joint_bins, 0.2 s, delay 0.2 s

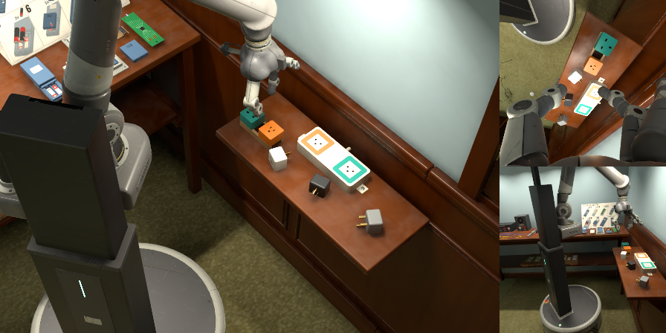R joints 33 9 -16 123 -19 53 -46, 328 -340 204, -4 -11 -99, 97 -23 -1, 57, tips 0 -41 176, 30 124 157, 0 39 178, -30 124 157. Torso joints 766. Base. Camera -958 -581 1652, 59 13 -80, 22 -98 1

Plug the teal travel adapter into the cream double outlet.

138 138 141 126 141 123 56 96 128 128 128 128 128 128 128 128 128 128 128 128 128 128 128 128
